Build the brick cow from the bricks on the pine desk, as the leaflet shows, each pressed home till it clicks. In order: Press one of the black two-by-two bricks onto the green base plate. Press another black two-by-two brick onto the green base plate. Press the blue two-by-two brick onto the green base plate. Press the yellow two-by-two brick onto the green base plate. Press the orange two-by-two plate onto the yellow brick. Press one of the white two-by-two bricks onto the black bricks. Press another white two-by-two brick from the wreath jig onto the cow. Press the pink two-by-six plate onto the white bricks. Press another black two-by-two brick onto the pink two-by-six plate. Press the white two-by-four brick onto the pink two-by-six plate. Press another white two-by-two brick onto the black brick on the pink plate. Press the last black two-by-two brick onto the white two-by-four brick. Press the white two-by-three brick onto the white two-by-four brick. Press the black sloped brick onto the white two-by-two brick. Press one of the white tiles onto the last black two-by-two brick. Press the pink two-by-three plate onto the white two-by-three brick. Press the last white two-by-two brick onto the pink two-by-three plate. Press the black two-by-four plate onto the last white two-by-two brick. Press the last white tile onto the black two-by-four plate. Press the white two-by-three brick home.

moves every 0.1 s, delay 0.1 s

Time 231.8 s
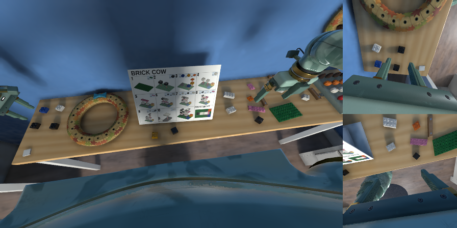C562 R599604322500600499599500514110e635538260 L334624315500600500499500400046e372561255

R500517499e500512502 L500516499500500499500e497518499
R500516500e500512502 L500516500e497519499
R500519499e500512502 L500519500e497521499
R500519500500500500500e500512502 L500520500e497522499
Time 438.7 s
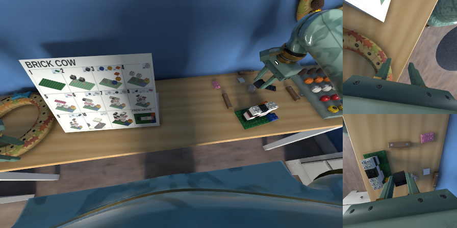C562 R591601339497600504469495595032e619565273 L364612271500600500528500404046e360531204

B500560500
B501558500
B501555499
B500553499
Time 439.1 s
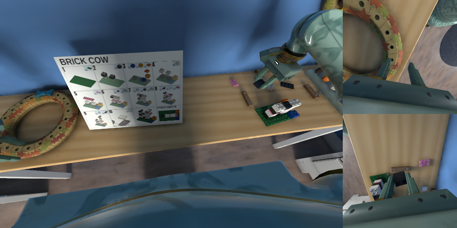C562 R592600339497600504469495595032e620565273 L364612271500600500528500404046e361531204

B500551500
B500547500
B500543500
B500540499
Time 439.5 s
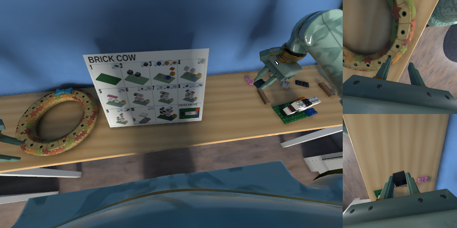C562 R592600339497600504469495595032e623565274 L364612271500600500528500404046e364531204

B500536499
B500532500
B500527500
B500523500
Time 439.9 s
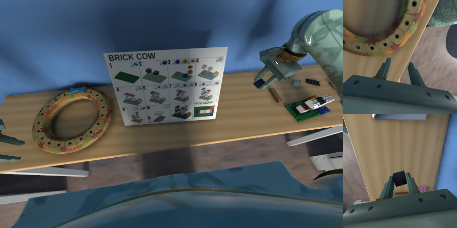C562 R592600339497600504469495595032e622565273 L364612271500600500528500404046e363531204

B500518500
B500513500
B500508500
hold
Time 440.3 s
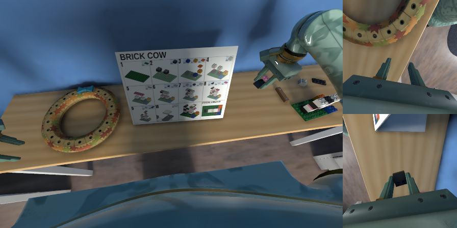C562 R592600339497600504469495595032e623565273 L364612271500600500528500404046e364531204

hold
hold
R506499498
R513499497
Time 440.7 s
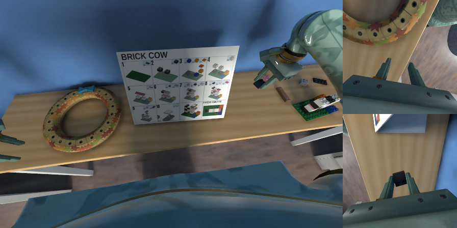C562 R592601339497600504469495595032e623565273 L364612271500600500528500404046e364531204

R526498494
R538497492
R548497490e513491478
R556497488e512492477
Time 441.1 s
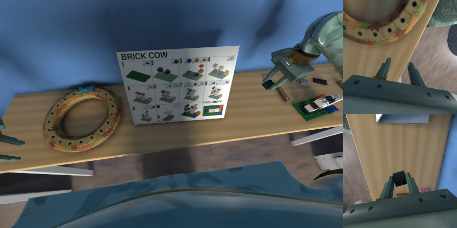C562 R605600336497600504469495595032e628561265 L364612271500600500528500404046e364531204

R559496488500499500500e510493479
R559496488500499499500e507495483
R559496488e504498488
R559497488e502500493
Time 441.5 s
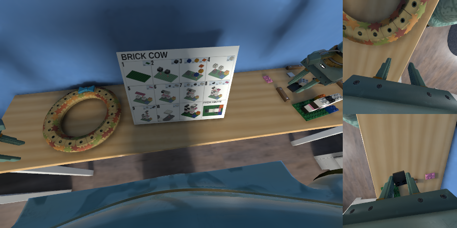C562 R630599331496600504469495595032e631559258 L364612271500600500528500404046e364531204

R555499488e500502498
R549500489
R540502492
R532504494
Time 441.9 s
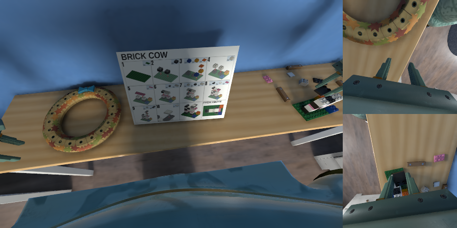C562 R653598326496600504469495595032e631559258 L364612271500600500528500404046e364531204

R523507495
R515509497
R508511499
R503510499500499500500
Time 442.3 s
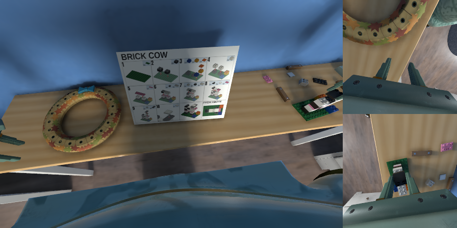C562 R661601324496600503469496595032e630560260 L364612271500600500528500404046e364531204

R500508500
R500505500
R500502500
hold
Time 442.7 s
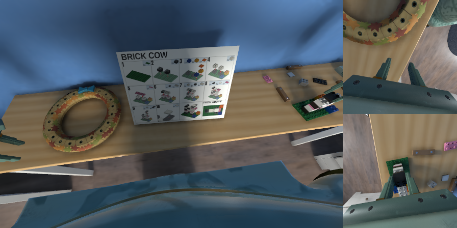C562 R662605324496600503468496595032e630562260 L364612271500600500528500404046e364531204

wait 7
R499499499
hold
hold
hold
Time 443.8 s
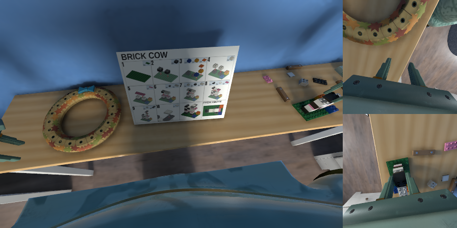C562 R662605324497600503468496595032e630562260 L364612271500600500528500404046e364531204

R499504500506502500500
R499508499510504500500
R501508497507503500500
R501505499
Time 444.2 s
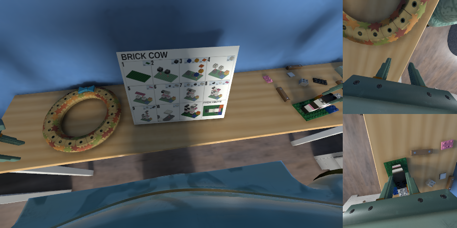C562 R662607323497599513472487595032e629567255 L364612271500600500528500404046e364531205

R500504500
hold
R500501499
hold
R500501500
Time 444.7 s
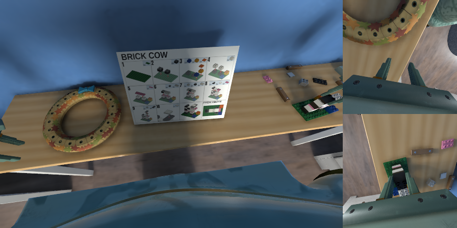C562 R662608324497599513472487595032e629567255 L364612271500600500528500404046e364531204

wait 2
R500505500497500500500
R500509500494500499500
R500511500492501498500
R500512500491501497500
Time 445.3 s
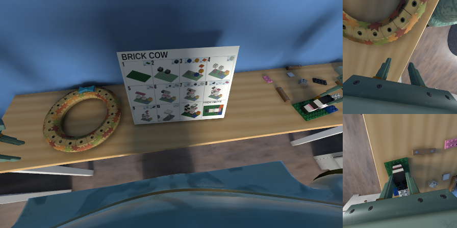C562 R662609324499600506472494596031e629565258 L364613271500600500528500404046e364531205

R500511501494500498500
R500509501497500500500
R500505500
R500502500
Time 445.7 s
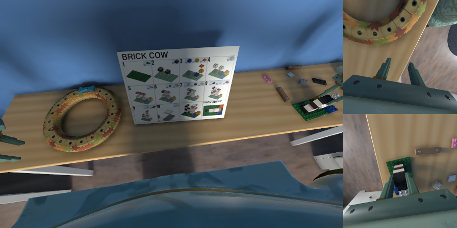C562 R662609324501600500472500596031e629564260 L364613271500600500528500404046e364531205

R500501500
hold
hold
R500501500500500500510 L494500499
R500500500 L486500498
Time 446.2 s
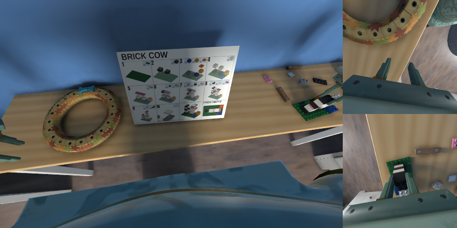C562 R662609324501600500472500596031e629564260 L364612271500600500528500404046e364531204

R499494500 L474500497
R498488500500500501506 L462501496
R495484500 L451501495500499500500
R488482501500500500500e503495497 L443502494
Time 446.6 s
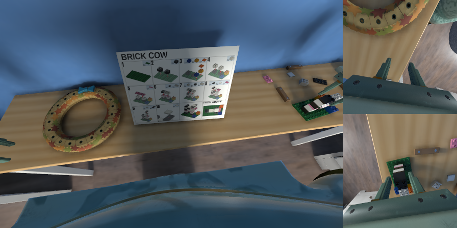C562 R661607324500600500472500596047e630561260 L350613269500600500528500404046e364531205

R475481503 L442503494500499501500
R462482504 L444504495501499501500
R452483506 L452505495
R446484506 L462507496500499501500
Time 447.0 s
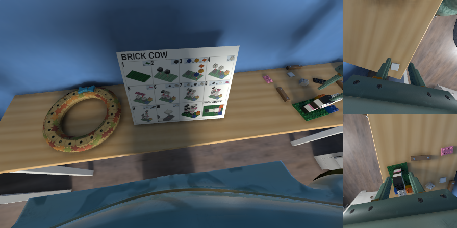C562 R649598326501600500472500596047e632558257 L326614267501600500529500404046e362533212

R446485506499499501500e504484502 L473510497
R449486506e502486507 L483512498
R458488505e502486506 L492511500
R467492503e501490506 L498509500
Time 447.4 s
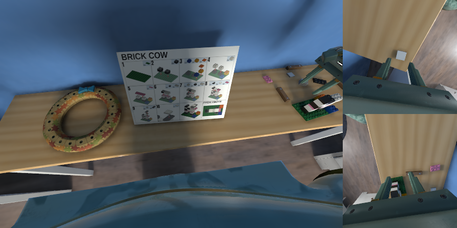C562 R627592328501600500471501596047e633551259 L316618266501600500530500405046e362537218

R478494502 L500504500
R487496502 L500501500
R494498501
hold
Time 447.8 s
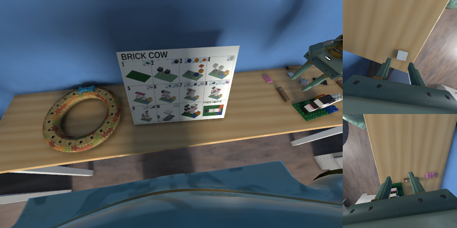C562 R618590330501600500471500596047e633550261 L316620265500600500530500405046e362537218

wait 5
L500500499
hold
hold
hold
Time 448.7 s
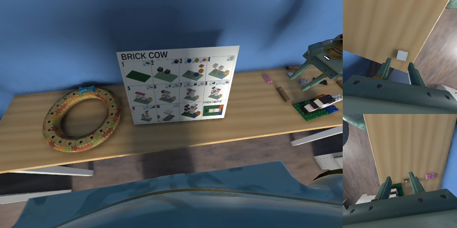C562 R618590330500600500471500596047e633550261 L316620265500600500530500405046e362537218

L501506499
L503513499
L505520499
L505522498500501500500
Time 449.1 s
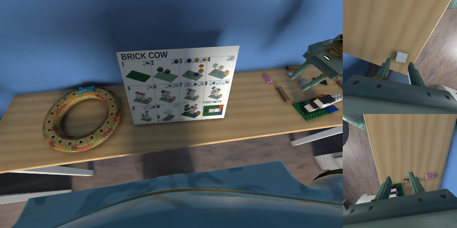C562 R618590330500600500471500596047e633550261 L317625265500600500530500405046e362538220

L503518498
L501512500
L500506500
hold
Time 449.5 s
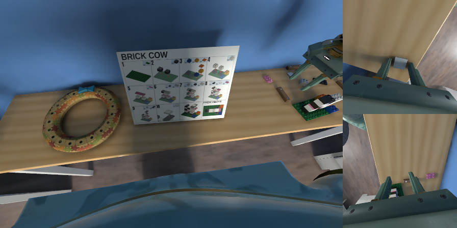C562 R618590330500600500471500596047e633550261 L317631265500600500529500404046e362540221

hold
L500500499500500501460
L500500499500500500460
L500500500500500500468
